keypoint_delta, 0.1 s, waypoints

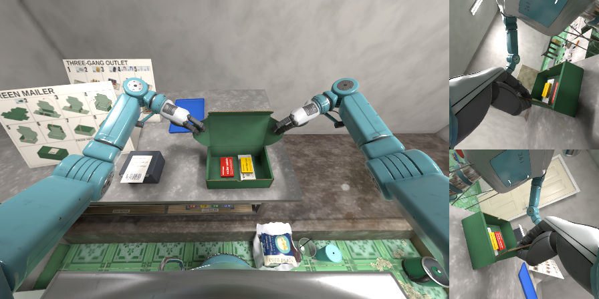R 196 377 395, -54 83 13, -74 -40 -54, 1, tips 13 38 122, 20 48 123, 5 60 124. L -99 377 396, 54 83 13, -74 40 55, 2, tips 13 -39 123, 21 -48 123, 5 -64 123. Base. Head 0 50. Camera 1392, 0 77 64, 100 0 0

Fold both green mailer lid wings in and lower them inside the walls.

R493497491502502502507505510t507525489i499485492m500493497 L509497488495501504490505512t508473488i498517491m500505499 B500500500 E501501
